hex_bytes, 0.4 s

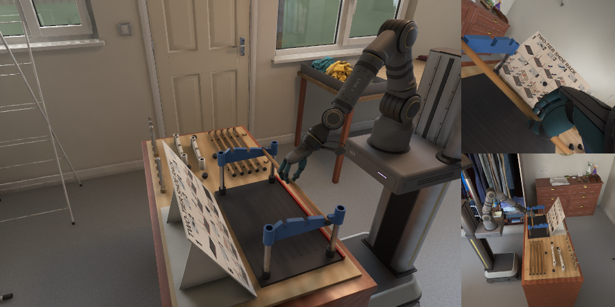R 172 534 728, -15 98 -10, -92 -17 -35, 8, tips 13 29 103, 18 50 103, 3 50 102. Base. Camera 704, -1 51 86, 100 2 0

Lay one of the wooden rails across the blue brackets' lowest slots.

7FE82B70E800800800D497FF7C380E8018278077FF82D809800800800
